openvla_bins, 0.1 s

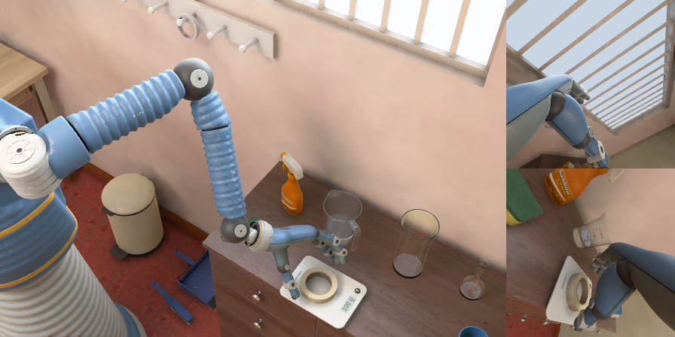R 181 312 1763, 49 83 27, 74 -56 37, 140, tips 26 -8 198, 37 158 200, 7 158 200, -22 158 194. L -445 -614 1672, 81 44 -40, -59 61 -53, 154, tips 26 17 196, 37 -167 198, 7 -168 200, -22 -169 194. Camera 1595, -2 -67 -74

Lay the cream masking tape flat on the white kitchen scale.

119 117 122 127 128 127 233 128 128 128 128 128 128 128 128 128 128 128 128 128 128 128 128 128 128 255 128 128 128 128 128 128 128 128 128 128 128 128
